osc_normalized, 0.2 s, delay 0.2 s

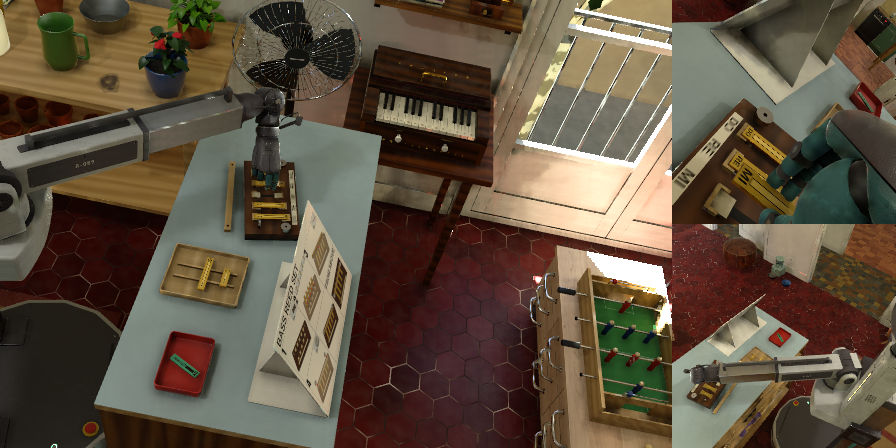R 704 222 91, 0 0 -100, -2 -100 0, 14, tips 15 32 122, 24 62 123, 6 61 123, -8 29 66, -17 31 58. Base. Camera 529 -1177 1584, 17 63 -75, 98 -10 14

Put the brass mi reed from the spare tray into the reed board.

[-0.001, 0.014, 0.000, 0.000, 0.000, 0.000, 0.99, 0.000, 0.000, 0.000, 0.000, 0.000, 0.000, 0.000, 0.000, 0.000, 0.000, 0.000, 0.000, 0.000, 0.000, 0.000, 0.000, 0.000, 0.000]
